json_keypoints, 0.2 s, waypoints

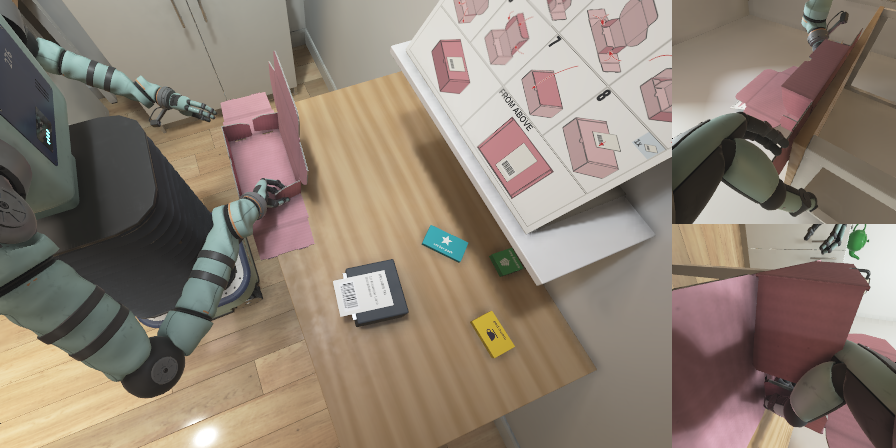R 443 -125 759, 73 -3 -69, 4 100 0, 0, tips 13 27 103, 17 37 103, 3 39 104. L 312 234 718, 72 -35 -60, -35 57 -75, 56, tips 13 -5 105, 17 -74 106, 3 -74 105. Base. Camera 418 -537 1506, 15 36 -92, 93 -36 1
{"right": {"points": [355.8, -121.5, 841.2, 442.6, -134.9, 758.9, 443.4, -115.0, 758.8], "thumb": [13.3, 27.3, 103.0], "index": [16.8, 37.0, 102.9], "middle": [3.4, 39.2, 103.6]}, "left": {"points": [225.1, 275.2, 790.2, 298.5, 255.2, 690.0, 324.9, 212.2, 746.5], "thumb": [12.7, -5.4, 105.2], "index": [17.4, -73.7, 105.7], "middle": [3.4, -73.7, 105.5]}, "base": [0.0, 0.0, 0.000]}

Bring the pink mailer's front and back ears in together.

{"right": {"points": [354.7, -122.3, 836.4, 442.9, -135.7, 755.6, 443.6, -115.8, 755.6], "thumb": [16.8, 47.4, 94.9], "index": [16.2, 25.6, 96.5], "middle": [4.1, 33.1, 100.1]}, "left": {"points": [214.3, 263.7, 748.9, 305.8, 258.6, 662.7, 326.2, 213.5, 720.4], "thumb": [12.8, -5.0, 105.1], "index": [17.3, -74.0, 105.7], "middle": [3.4, -74.0, 105.5]}, "base": [0.2, 0.0, 0.000]}
